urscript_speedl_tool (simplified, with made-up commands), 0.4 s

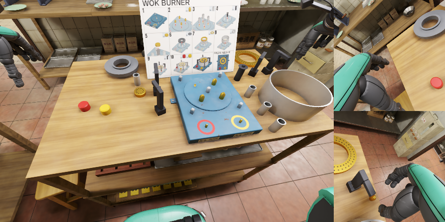R 542 287 538, 0 100 -2, 61 2 79, 46, tips 15 17 124, 24 77 126, 7 78 126, -10 40 66, -21 40 60. L -374 243 337, 0 100 0, 18 0 -98, 96, tips 15 12 123, 21 -106 124, 4 -106 125, -13 -107 122, -28 -104 102. Base. Head -10 42. Camera 422, 2 78 63, 100 -3 0

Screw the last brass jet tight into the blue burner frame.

right: speedl(in_tool([-0.024, 0.028, 0.160, 0.00, 0.00, -0.59]), a=5)
right: rq_move(133)
right: set_thumb([0.000, 0.000, 0.000])
right: set_index([0.000, 0.000, 0.000])
right: set_middle([0.000, 0.000, 0.000])
right: set_ring([0.000, 0.000, 0.000])
right: set_little([0.000, 0.000, 0.000])
left: speedl(in_tool([0.000, 0.000, 0.000, 0.00, 0.00, 0.00]), a=5)
left: rq_move(0)
left: set_thumb([0.000, 0.000, 0.000])
left: set_index([0.000, 0.000, 0.000])
left: set_middle([0.000, 0.000, 0.000])
left: set_ring([0.000, 0.000, 0.000])
left: set_little([0.000, 0.000, 0.000])
set_base([0.000, 0.000, 0.000])
set_head([0.00, 0.00])
